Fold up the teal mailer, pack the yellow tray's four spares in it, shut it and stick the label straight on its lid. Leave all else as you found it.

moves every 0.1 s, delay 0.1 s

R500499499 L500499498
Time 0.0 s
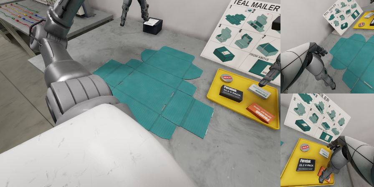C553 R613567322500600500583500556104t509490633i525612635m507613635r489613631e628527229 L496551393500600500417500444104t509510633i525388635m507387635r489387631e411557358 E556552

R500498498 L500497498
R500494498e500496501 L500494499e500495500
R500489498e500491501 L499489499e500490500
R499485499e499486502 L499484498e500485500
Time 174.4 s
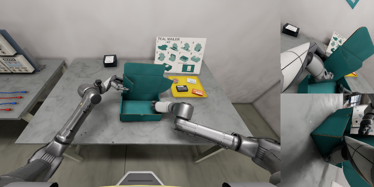C549 R535660362509569572400507506004t519552633i524572633m507572634r489574631e624615274 L482622375592538504504500400014t515474633i525444634m506443634r489443631e404634270 E500549

Rt503529484r500496499 Lt502471491i496517491r500506497
Rt503529484 Lt500477491i496521490m499511496r500502499
Rt503529484r500498500 Lt500477491i495521491
Rt503529484r500499500 Lt500475491m500511496
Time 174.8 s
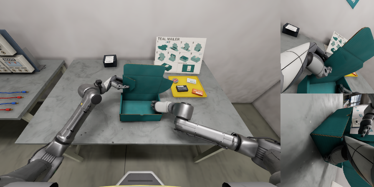C549 R535660362509569572400507506004t519552633i524572633m507572634r489572631e624615274 L482622375592538504504500400002t516466632i524449634m505447633r489446630e404634270 E500549

Rt503529484r500501500 Lt500474490i495520490m501511495
Rt503529484 Lt499473490i495519490m501510495
Rt503529484 Lt499473490r500501500
Rt503529484r500498500 Lt499472489m503510494
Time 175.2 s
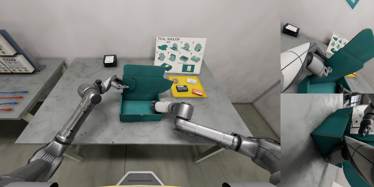C549 R535660362509569572400507506004t519552633i524572634m507572634r489573631e624615274 L482622375593538504504500400002t516467633i524450634m504449634r489446629e404634270 E500549

Rt503529484r500497499 Lt498473490i495518491m501509495
Rt503529484r500498500 Lt498472490m501510495r500501500
Rt503529484r499500500 Lt497472489m502510494
Rt503529484 Lt497479494i496513494m500507496
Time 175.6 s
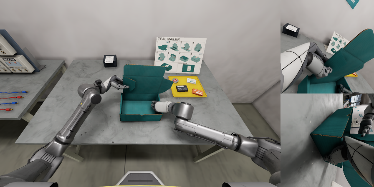C549 R535660362509569572400507506004t519552633i524572633m507572634r489572631e624615274 L482622375593538504504500400001t516468633i524451634m508450634r489447630e404634270 E500549

Rt503529484 Lt499492498i499504498m497503498
Rt503529484r501500500 Lt500500499i500499500m497499500r500499500
Rt503529484r501499500 Lt500499499i500498501m498499500
Rt503529484 Lt500499499m499498500r500498500
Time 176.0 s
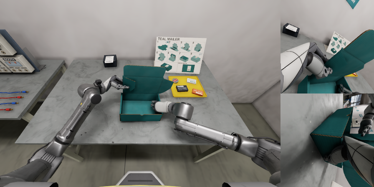C549 R535660362509569572400507506004t519552633i524572633m507572634r489572631e624615274 L482622375592538504504500400005t515471633i524451634m505449634r489447630e404634270 E500549

Rt503529484 Lt500499500i500497501m499498500r500498500
Rt503529484r500501500 Lt500501500i500496501m499496500r500496500
Rt503529484 Lt499504500i501490500m499490500r500495500
Rt503529484 Lt499507500i501481500m500489500r500490501
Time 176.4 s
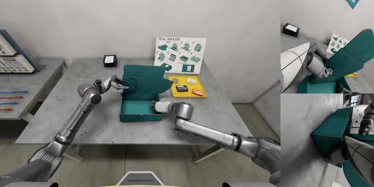C549 R535660362509569572400507506004t519552633i524572634m507572634r489573631e624615274 L482622375593538504504500400012t515473633i524446636m504443634r489443630e404634270 E500549

Rt503529484r500498499 Lt498510501i500472498m501483502r500487501
Rt503529484 Lt498512501m500485502r500483501
Rt503529484r500497499 Lt498514500i500486500m502486501r500489501
Rt503529484 Lt498515499i500492501m502486500r500484501
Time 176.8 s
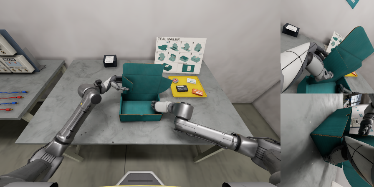C549 R535660362510569572400507506004t519552633i524572633m507572634r489572630e624616275 L482622375593538504504500400050t512488634i525419634m504424636r488425631e404634270 E500549

Rt503529484 Lt498515498i500492502m502487500r500486500
Rt503529484r500498500
Rt503529484 Lr500495500
Rt503529484r500499500 Lt500501500
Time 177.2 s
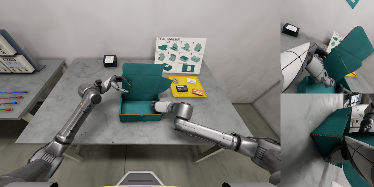C549 R535660362510569572400508506004t519552633i524572633m507572634r489572631e624616275 L482622375593538504504500400074t510502632i525411636m506412635r488411631e404634270 E500549

Rt503529484r499500500 Lt500498501
Rt503529484 Lt501496501
Rt503529484r500499500 Lt501494501
Rt503529484 Lt501494501
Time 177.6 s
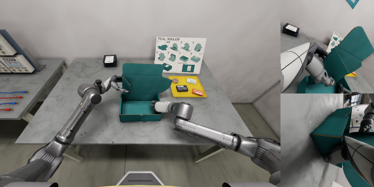C549 R535660362510569572401508506004t519552633i524572633m507572634r488572631e624616275 L482622375593538504504500400071t511499633i525411636m506412635r488411631e404634270 E500549

Rt503529484 Lt501494501
Rt503529484r501500500
Rt503529484 Lt501495501
Rt503529484 Lt501496500
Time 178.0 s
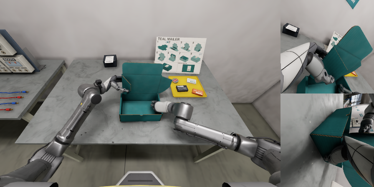C549 R535660362510569572401508507004t519552633i524572633m507572634r489572631e624616275 L482622375593538504504500400067t511495634i525411636m506412635r488411631e404634270 E500549

Rt503529484r499499500 Lt501496500
Rt503529484
Rt503529484
Rt503529484
Rt503529484r501500500
Rt503529484
Rt503529484
Rt503529484
Rt503529484 Lt500499500
